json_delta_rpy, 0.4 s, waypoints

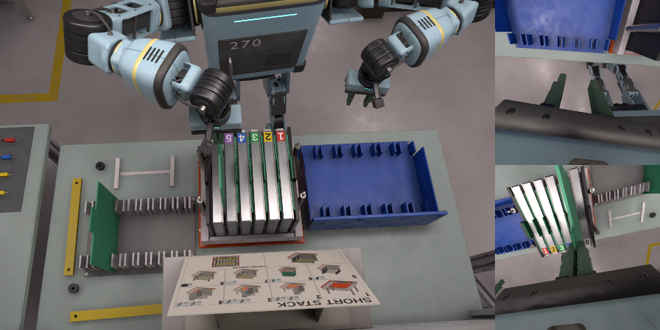R 429 -173 1252, 0 0 -100, -10 -99 0, 3. L 300 252 1100, 0 0 -100, -27 -96 0, 39. Base. Camera 845 -177 2119, -36 7 -93, 16 99 1

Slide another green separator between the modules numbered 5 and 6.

{"right": {"position": {"x": -0.3, "y": -0.7, "z": -149.5}, "rotation": {"roll": 0.1, "pitch": -0.1, "yaw": -0.5}, "grip": 0.00}, "left": {"position": {"x": -0.4, "y": -0.1, "z": 0.2}}, "base": {"forward": 0.0, "left": 0.1, "turn_left": 0.0}}
